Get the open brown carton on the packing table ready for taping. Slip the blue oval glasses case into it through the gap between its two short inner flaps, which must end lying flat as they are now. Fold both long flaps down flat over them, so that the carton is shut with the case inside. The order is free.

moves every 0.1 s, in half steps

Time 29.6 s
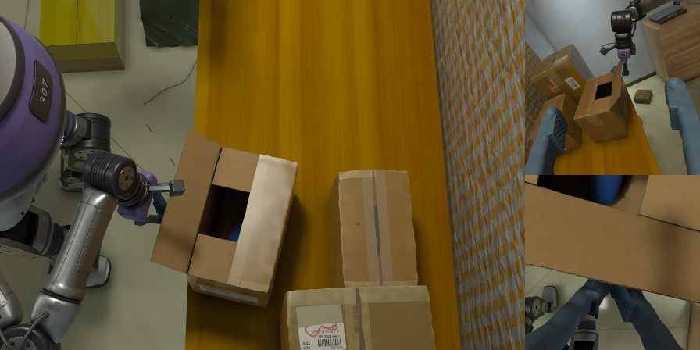C570 R456827344530595493476500403000e407787276 L463770451492519402402516511100e412814524

R535464491
R546462489499500496500
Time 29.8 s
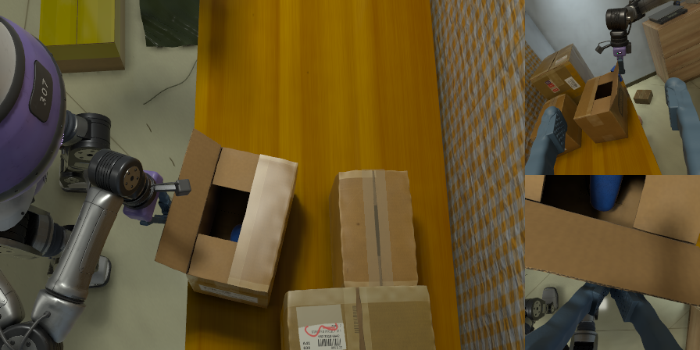C570 R459823343530595493476500403000e408786276 L463770451492519402402516511100e412814524

R555468487495500485500
R562476486495500476500
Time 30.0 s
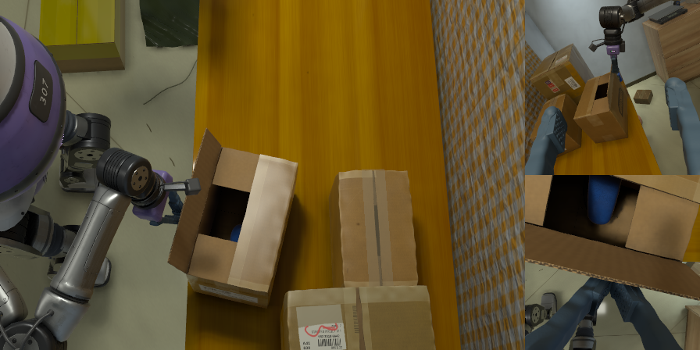C570 R465819342534594491476500403000e410784277 L463770451492519402402516511100e412814524

R566490485494500468500
R569506482491500465500
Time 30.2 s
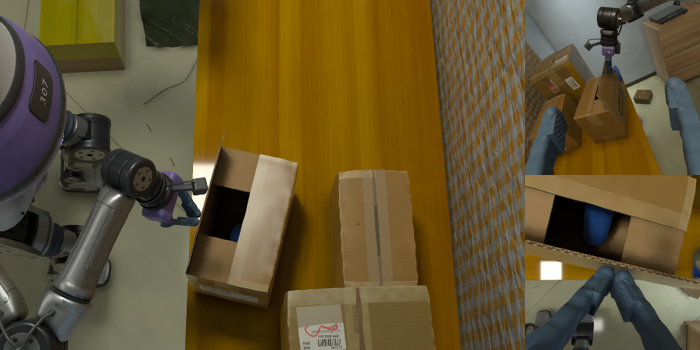C570 R473818340545589489476500403000e410785277 L463770451492519402402516511100e412814524

R567520482491500465500
R562528483492500467500
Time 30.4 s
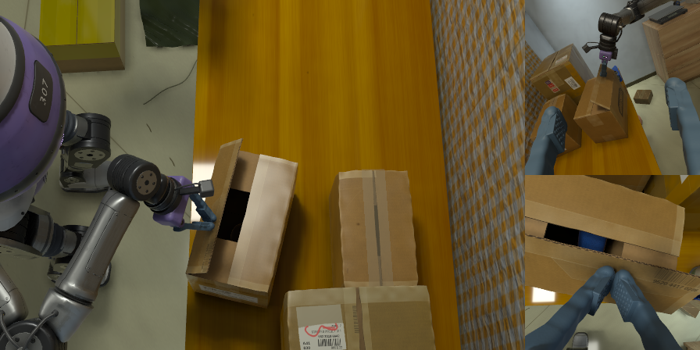C570 R480820338556582486476500403000e409787277 L463770451492519402402516511100e412814524

R549532487494500471500
R533536492495500476500
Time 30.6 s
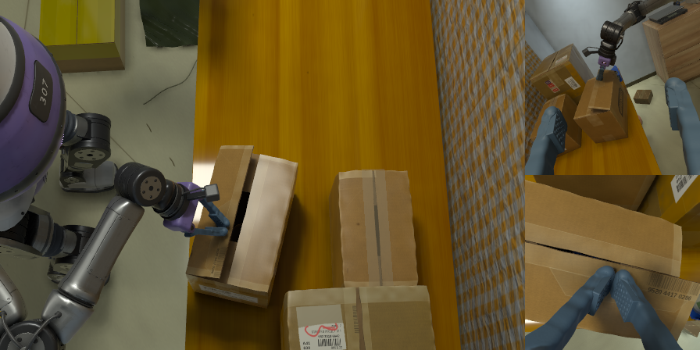C570 R486823336564575484476500403000e409789277 L463770451492519402402516511100e412814524

R519534497496500480500
R510526499495500485500
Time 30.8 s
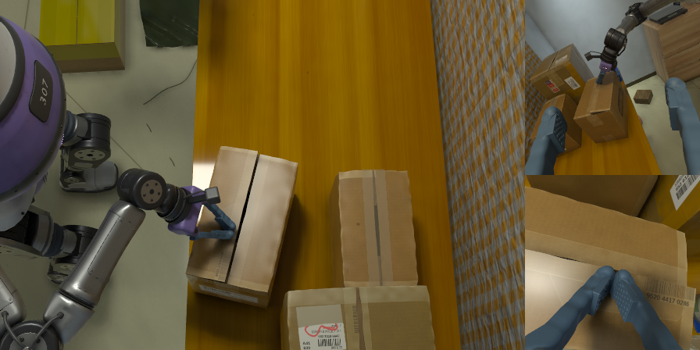C570 R488827336570570483476500403000e408792277 L463770451492519402402516511100e412814524

R504514499
R502504499500500497500
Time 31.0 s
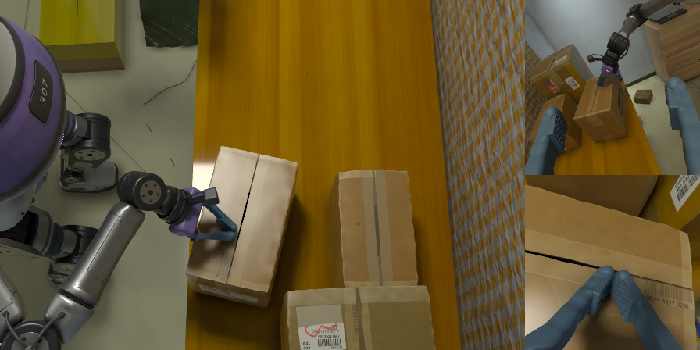C570 R489829336572567482476499403000e408793278 L463770451492519402402516511100e412814524

hold
hold
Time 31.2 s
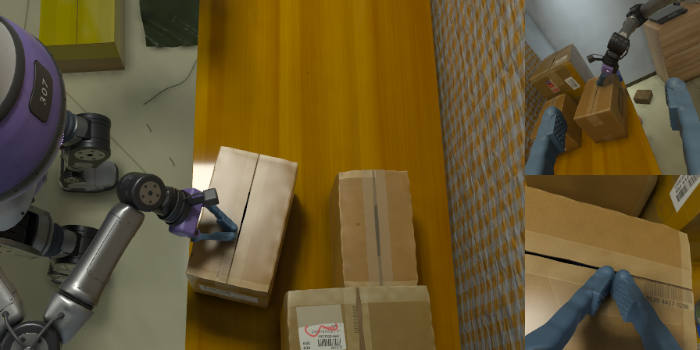C570 R489829336572567482476500403000e407793277 L463770451492519402402516511100e412814524

R480474504500500500540e499486496
R461448510500500500540e496474490
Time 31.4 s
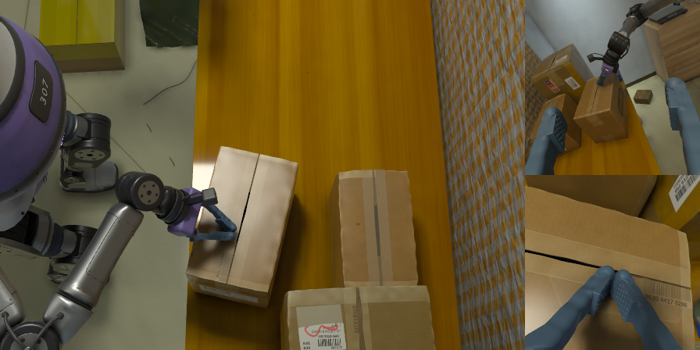C570 R487827336572567482476500403000e407792277 L463770451492519402402516511100e412815524

R451430513500500500540
R448426513501500502540
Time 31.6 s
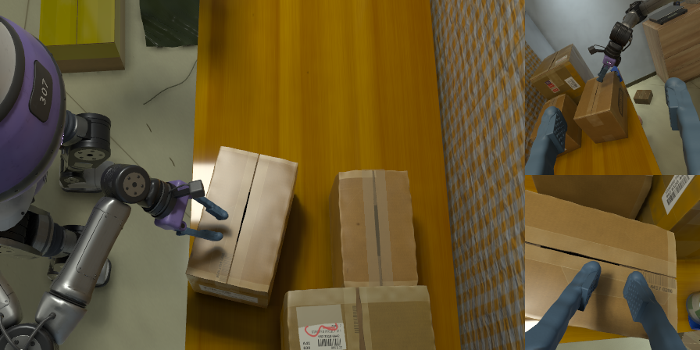C570 R482819338573566482476500403039e407788276 L463770451492519402402516511100e412814524

R448426510500500503540
R451430511498500501540
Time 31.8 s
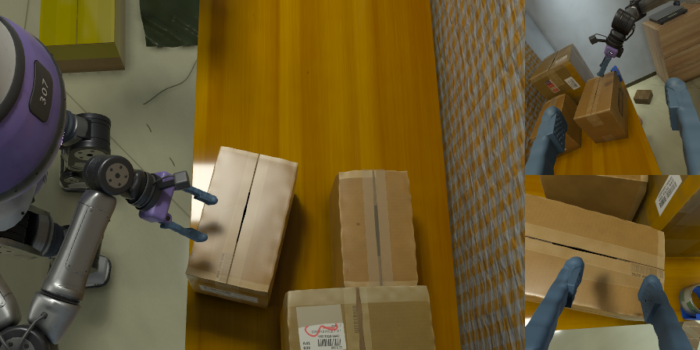C570 R476811339572567482476500403068e407786275 L463770451492519402402516511100e412814524

R459442511500500500532
R471458509
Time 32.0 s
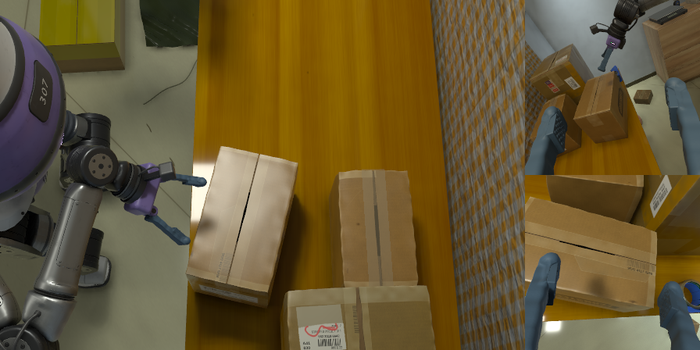C570 R471804340572567483476500403100e407783275 L463770451492519402402516511100e412814524

R485478505
hold
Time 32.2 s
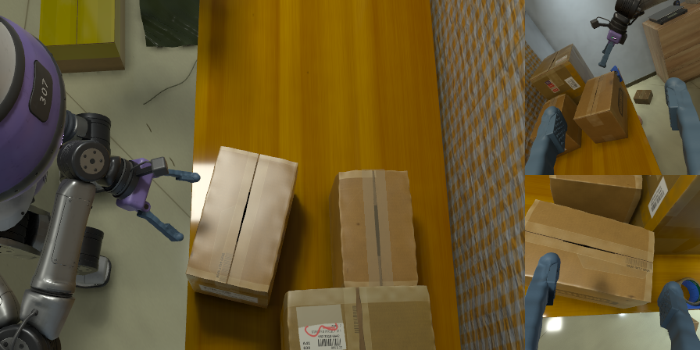C570 R469801341572567483476500403100e408782275 L463770451492519402402516511100e412814524

hold
hold
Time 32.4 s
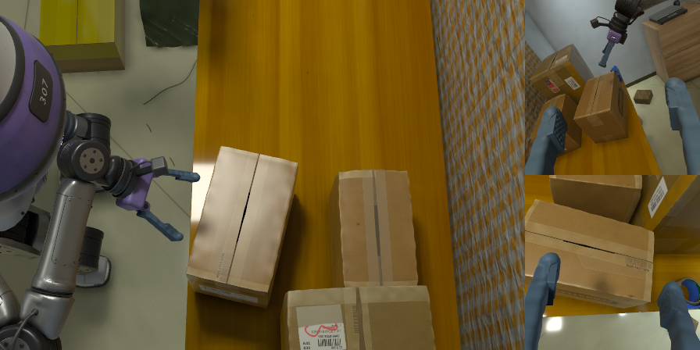C570 R469801341572567482476500403100e408782275 L463770451492519402402516511100e412814524

hold
hold
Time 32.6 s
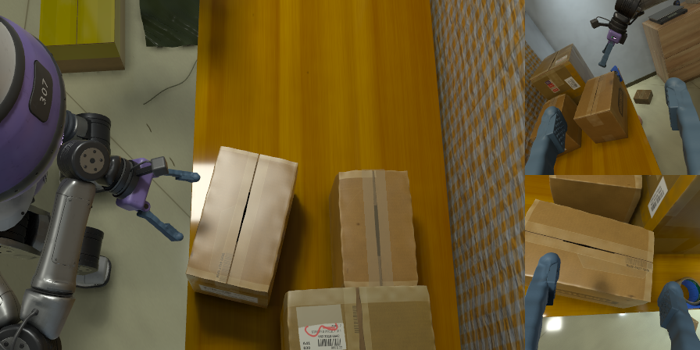C570 R469801341572567482476500403100e408782275 L463770451492519402402516511100e412814524

hold
hold
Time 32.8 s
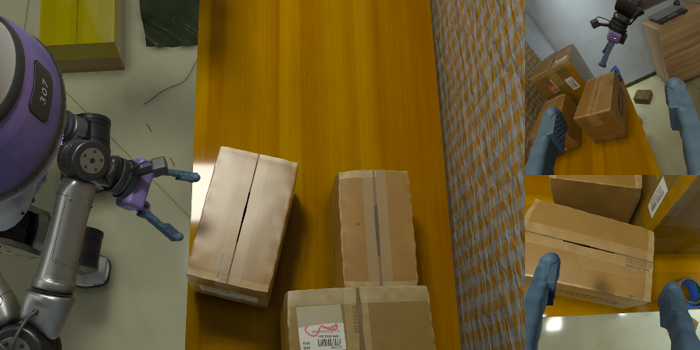C570 R469801341572567482476500403100e408782275 L463770451492519402402516511100e412814524

hold
hold
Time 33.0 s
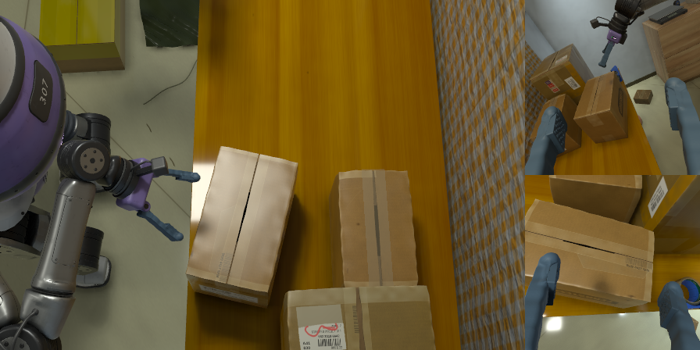C570 R469801341572567482476500403100e408782275 L463770451492519402402516511100e412814524

done
